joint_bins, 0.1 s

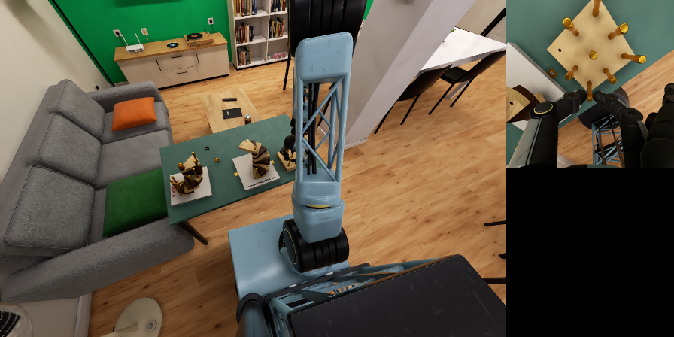R joints 2 31 -22 129 27 24 80, 522 -175 866, 0 0 -100, -59 -81 0, 10, tips 0 -17 176, 30 125 157, 0 15 178, -30 121 160. Torso joints 499. Base. Camera 9 185 1638, 54 -14 -83, -25 -97 0

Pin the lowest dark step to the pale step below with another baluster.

128 128 128 128 128 128 128 0 128 131 126 128 125 130 128 123 125 128 126 129 128 128 128 128
